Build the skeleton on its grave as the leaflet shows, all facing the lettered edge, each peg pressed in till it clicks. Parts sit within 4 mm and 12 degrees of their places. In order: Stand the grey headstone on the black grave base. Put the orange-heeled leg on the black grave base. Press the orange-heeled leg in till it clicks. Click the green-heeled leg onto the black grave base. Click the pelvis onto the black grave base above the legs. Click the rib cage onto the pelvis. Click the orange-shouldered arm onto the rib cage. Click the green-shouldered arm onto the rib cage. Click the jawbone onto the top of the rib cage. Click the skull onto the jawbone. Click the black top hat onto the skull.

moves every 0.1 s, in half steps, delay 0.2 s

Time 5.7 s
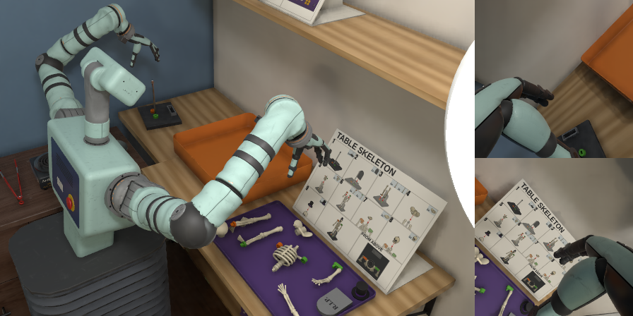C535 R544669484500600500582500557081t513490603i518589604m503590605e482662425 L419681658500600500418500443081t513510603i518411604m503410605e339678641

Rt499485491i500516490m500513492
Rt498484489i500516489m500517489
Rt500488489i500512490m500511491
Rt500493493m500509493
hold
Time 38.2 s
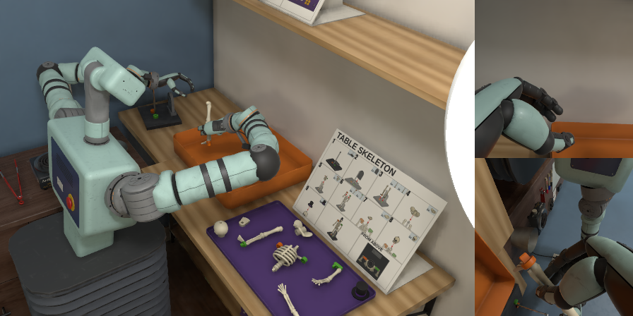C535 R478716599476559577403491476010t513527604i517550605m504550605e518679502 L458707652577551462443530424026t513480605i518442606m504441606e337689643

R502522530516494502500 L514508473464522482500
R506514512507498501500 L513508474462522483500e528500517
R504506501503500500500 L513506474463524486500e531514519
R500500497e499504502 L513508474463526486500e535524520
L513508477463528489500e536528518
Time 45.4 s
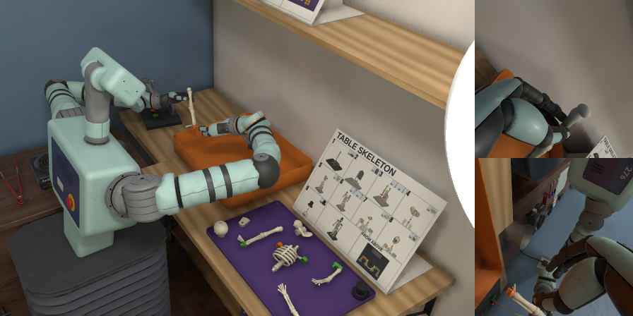C535 R481716602467544584407497464030t513518605i518560605m504560605e519686503 L456707644577477440436476427006t512472605i518453606m504453606e336704642

L428504563505468509500e444524454
L426506559508468509500
L424506558510468510500
L424508555511470511500
L421510555513470510500
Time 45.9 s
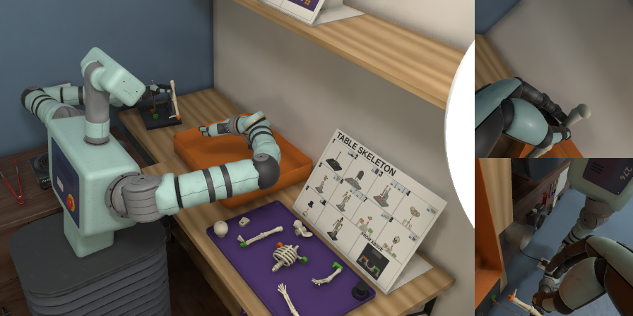C535 R481716602467544583407497464030t513518605i518560605m504560605e519686503 L437710663593489465463477410006t512472605i518453606m504453606e320708630

L420512557514468511500
L423518559513470513500
L429520561513472513500
L438522563514474511500
L447524565513476510500
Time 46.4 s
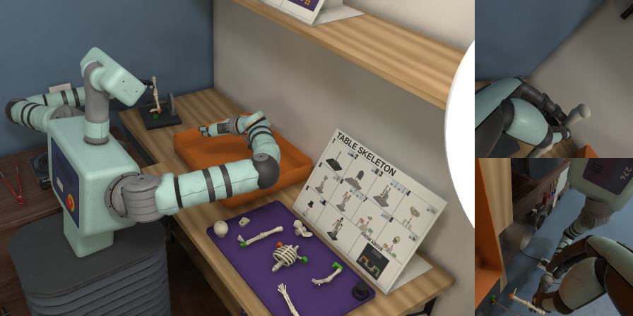C535 R481716601467544584407497464030t513518605i518560605m504560605e519686503 L417715681600503491492486401006t512472605i518453606m504453606e312713619

L460526565510480510500t503487495i499508497
L474528563508484509500
L487526556505486507500
L499522547503490502500
L505518539503494502500
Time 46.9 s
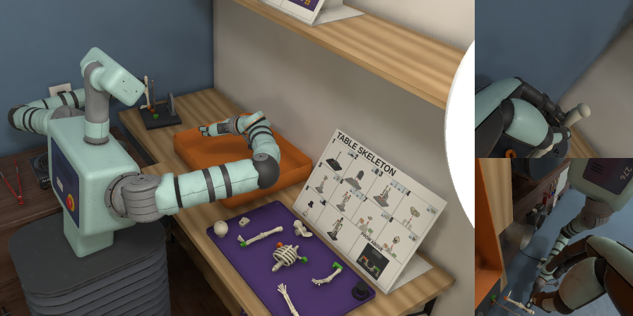C535 R481716602467544584407497464030t513518605i518560605m504560605e519686503 L408723698599511507508495400007t513472605i518453606m504453606e314718619

L508514529
L508508519
L504504511
L502500504
hold
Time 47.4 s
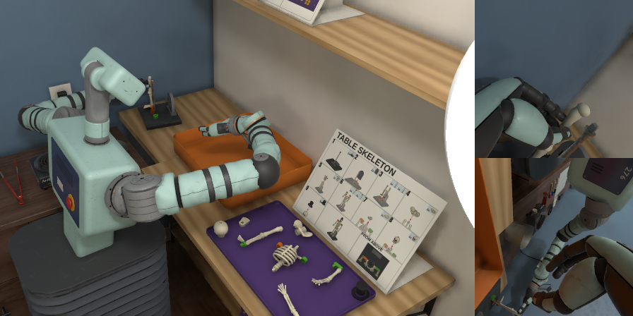C535 R481716602467544583407497464030t513518605i518560605m504560605e519686503 L410728707599512511512497401007t513472604i518453606m504453606e320721625

hold
hold
L498498499498498499500
L498502499494498498500
L500504497
L500504497
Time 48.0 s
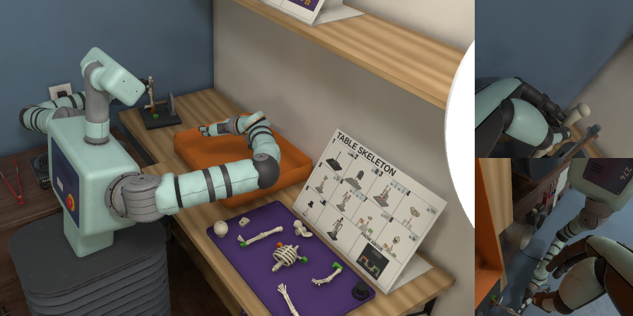C535 R481716601467544584407497464030t513518605i518560605m504560605e519686503 L410729708599512512513495401007t513472604i518453606m504453606e320722625

L500504497
L500504497500498500500
L500504497
L500502497
L500500497
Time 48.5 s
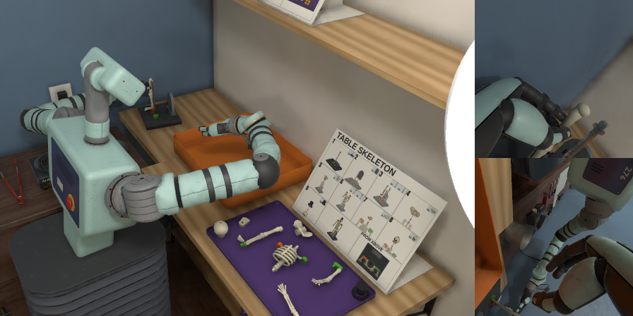C535 R481716602467544583407497464030t513518605i518560605m504560605e519686503 L410731708599512512513494401007t513472604i518453606m504453606e321724625

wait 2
Lt501493498i500504498m500502499
Lt499500500i500501500m500501500
Lt500501500i500499500m500499500
Lt500501500i500499500m500498500
Lt500502500i500498500m500497500
Lt500502500i500497500m500497500
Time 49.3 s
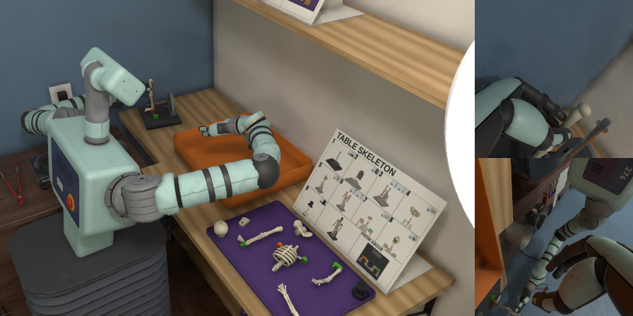C535 R481716602467544583407497464030t513518605i518560605m504560605e519686503 L410732708598512513513494401010t513474605i518451606m504451606e321725625

Lt500504500i500493500m500494500
Lt500502499i499495499
Lt500500499
Lt500499500m500499500
L502494497
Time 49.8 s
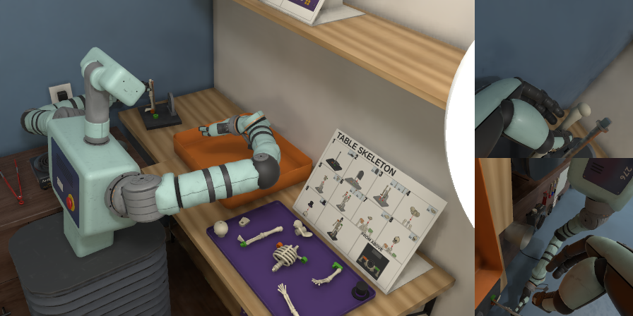C535 R481716602467544583407497464030t513518605i518560605m504560605e519686503 L410732708598512513513494401019t513477604i518446606m504445606e321725625

L507494495
L507494495t500495500i500505500m500506499
L504496495
Lt500495500i500505500m500506500
L500496497t500495500i500505500m500505500
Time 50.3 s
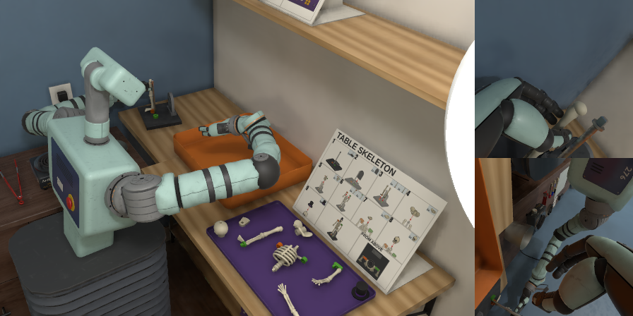C535 R481716602467544584407497464030t513518605i518560605m504560605e519686503 L412732708598512513513494401012t513473604i517449605m504449605e322726625

Lt500501500i500505500m500499500
Lt501492497i500504498m500503498
Lt502478491i499512494m500507496
Lt504466483i499519490m500511495
L500498497t505466481i499521489m500512494
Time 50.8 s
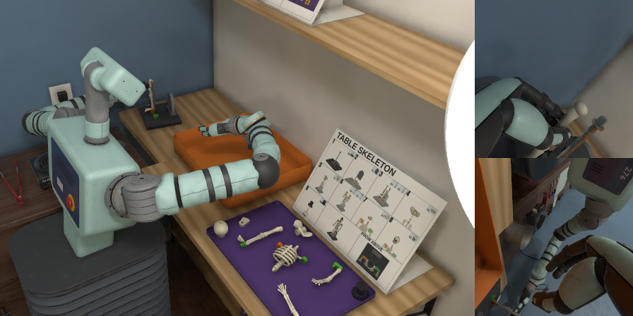C535 R481716602467544584407497464030t513518605i518560605m504560605e519686503 L412732708598512513513494401007t513471604i517452605m504451605e322726625

L500502497m501512494
L500506497t504468482i499521489m501513494
L500508497
L500512497
L498516499
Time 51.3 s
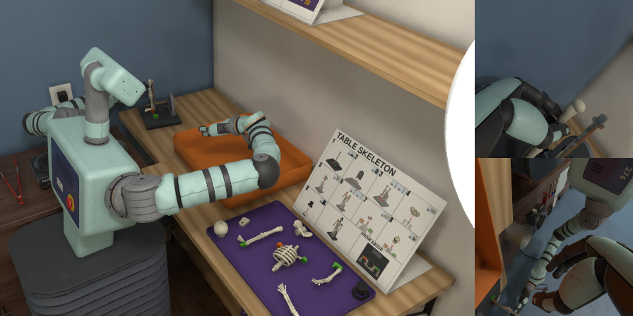C535 R481716601467544584407497464030t513518605i518560605m504560605e519686503 L412732707599511513513494401004t514469604i518452605m502452605e322727625

L497516500
hold
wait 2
L497508500
L497502500
L496496499497500500500
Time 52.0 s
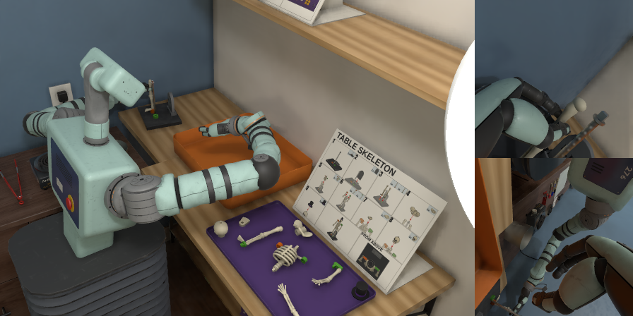C535 R481716601467544584407497464030t513518605i518560605m504560605e519687503 L412733707599511513513495401004t515469603i518452605m501452605e323728625

L494492498
hold
L495494496
Lt505468482m503512494
hold
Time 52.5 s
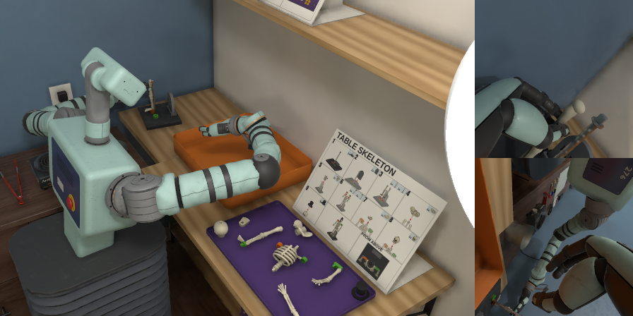C535 R481716602467544583407497464030t513518605i518560605m504560605e519686503 L412732708599512512513494401004t513469604i517452605m501452605e322727625

Lt504475488i499517492m502509495
Lt501491497i500506498m500503499
Lt499500500i499500500m499500500
Lt499501500i499499500m499499500
Lt500501499i499498499m499498499
Lt500501499i500498499m500498499
Lt500505500i500495500m500494500
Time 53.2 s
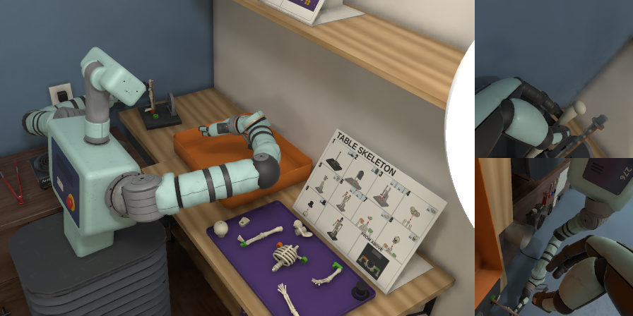C535 R481716602467544583407497464030t513518605i518560605m504560605e519686503 L412732708599511512513494401009t513472604i518450605m501449606e322726625

Lt500507501i500492501m502493500
Li500494501m502496500
Lt500503500i500498500
Rt500503500i500498500m500498500 Lm501500500
R501496493497504500500t500505499m500499500 L495500496m501500500
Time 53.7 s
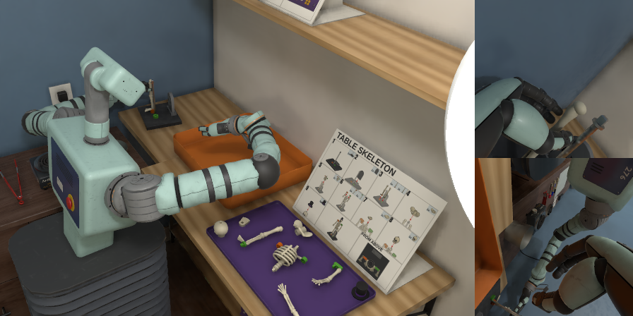C535 R481716602467544583407497464030t513518605i518560605m504560605e519686503 L412732708599511512513494401023t513479604i518442605m502443605e322726625

R502494484493510502500t500502500m500499500 L488504496
R507492472486518505500t500503500i500498500 L478510493
R512492459479526504500t500506499i500496499m500498500 L469516488
R518496441474532505500t500499500i500500501m500499500 L465518473497502500500
R525500423471536508500i500501500 L469512455494504501500
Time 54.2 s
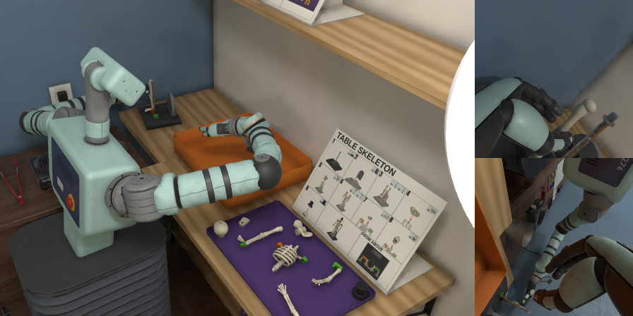C535 R483715596477552582403491478022t513523604i518557605m504559605e520682495 L407735707599512512513494401023t513479604i518443605m503443605e319724623

R529504414473536509500 L487496439493506502500
R531508412474532507500 L507480429489508504500
R533512412475528506500 L530466429489508504500
R533516412476528504500 L545458433491508505500e497508490
R532516413476526504500 L554452441493508505500e506508505
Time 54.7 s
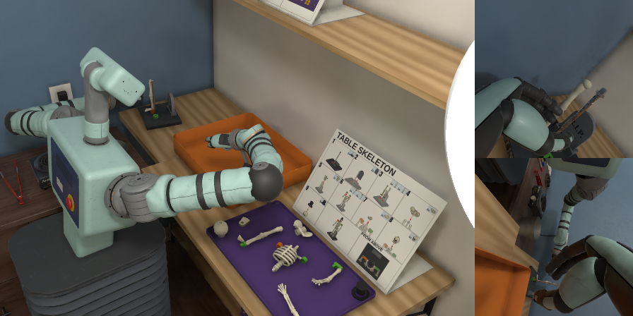C535 R490718575496569572402483511024t513521604i518558605m504558605e519674475 L404735692599515507509486401023t513479604i518443605m503443605e312721615

R533518412478524506500 L559450447495506503500e516514518
R533520412478526506500 L564446454498504503500
R535522413478526506500e465492432 L569444457
R534524415476526504500e464496439 L570446459500502503500
R534526415475528506500e463502440 L572448463
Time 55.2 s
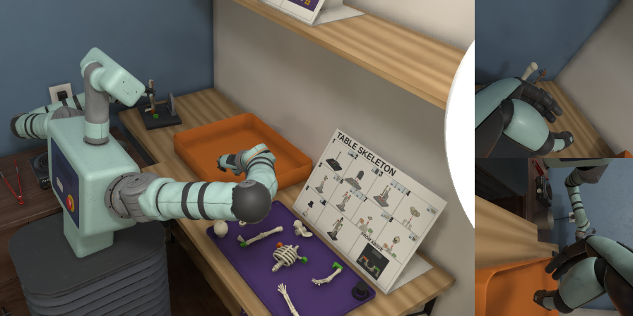C535 R499724550509582556410483540025t513521604i518558605m504558605e510669452 L421722677598519502505482402023t513479604i518443605m503443605e315725617

R534530417475528506500 L574448467502502501500
R534534420472530506500 L575448469504500501500
R534540425469534507500 L573452471506498499500e579506562
R530542432469534507500 L574456474505496497500e603536553
R525542448474530505500 L578460475507496495500e626554543
